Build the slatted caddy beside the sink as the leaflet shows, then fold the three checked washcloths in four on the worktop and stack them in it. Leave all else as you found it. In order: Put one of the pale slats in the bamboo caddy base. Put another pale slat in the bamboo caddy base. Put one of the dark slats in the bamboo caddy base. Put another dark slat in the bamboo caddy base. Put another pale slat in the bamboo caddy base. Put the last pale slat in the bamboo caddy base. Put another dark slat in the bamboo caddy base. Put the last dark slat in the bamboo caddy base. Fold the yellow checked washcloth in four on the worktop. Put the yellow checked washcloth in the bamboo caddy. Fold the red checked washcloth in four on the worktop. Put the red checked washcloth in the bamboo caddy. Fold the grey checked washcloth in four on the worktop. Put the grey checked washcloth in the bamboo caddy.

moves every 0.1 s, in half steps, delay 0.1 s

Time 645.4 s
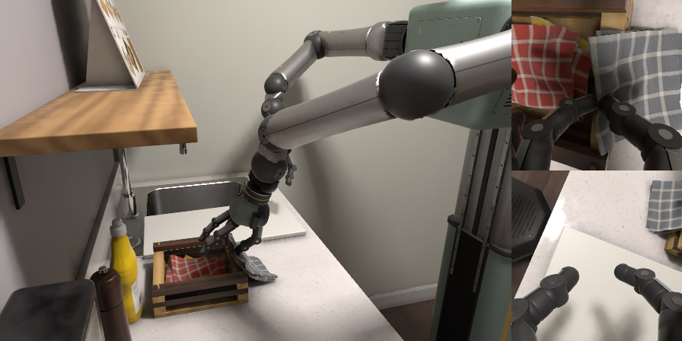C520 R520603513511581442425469442032t500474645i523602629m500524647r477602629e557507605 L487619444465593512591531526000t500511645i523422645m500493647r477423645e561518387

L473496492
L473498490498500504500
L475496492498500504500
L475496492500502504500
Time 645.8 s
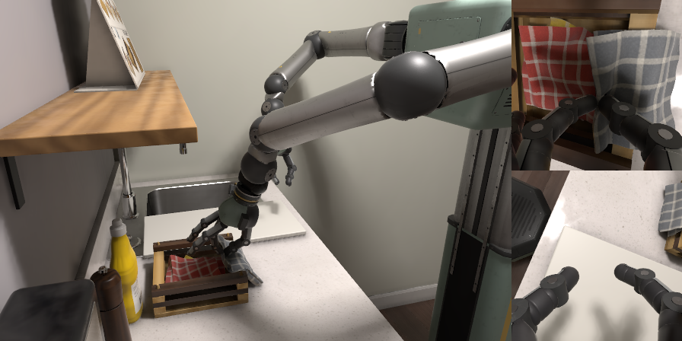C520 R520603513511581442425469442032t500474645i523602629m500524647r477602629e557507605 L479619442463592511591534525000t500511645i523422645m500493647r477423645e559519391

L473498492500502504500
L473498492500500504500
L475498492500500504500
L475498492500500504500e492500525
